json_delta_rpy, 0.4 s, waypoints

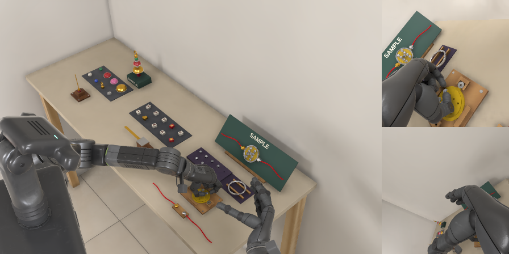R 467 -50 346, -28 94 17, 96 29 -5, 96, tips 15 -12 123, 21 106 124, 4 106 125, -13 107 122, -28 104 102. L 506 229 10, 8 -2 -100, -98 16 -8, 5, tips 17 -32 106, 18 -60 108, 7 -43 71, -9 -40 63, -22 -39 57. Camera 115 -667 1228, 26 69 -68, 92 -39 -4

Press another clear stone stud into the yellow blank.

{"right": {"position": {"x": 0.0, "y": 0.2, "z": 0.0}, "rotation": {"roll": 0.0, "pitch": -0.1, "yaw": 0.0}}, "left": {"position": {"x": -0.2, "y": 0.0, "z": 4.8}, "grip": 0.04, "thumb": {"thumb_x": 0.0, "thumb_y": -1.5, "thumb_z": 0.0}, "index": {"index_x": -0.3, "index_y": -0.8, "index_z": 0.0}, "middle": {"middle_x": -1.0, "middle_y": 0.0, "middle_z": 2.4}, "ring": {"ring_x": -1.0, "ring_y": 0.0, "ring_z": 2.9}, "little": {"little_x": 0.9, "little_y": 0.1, "little_z": 2.1}}}
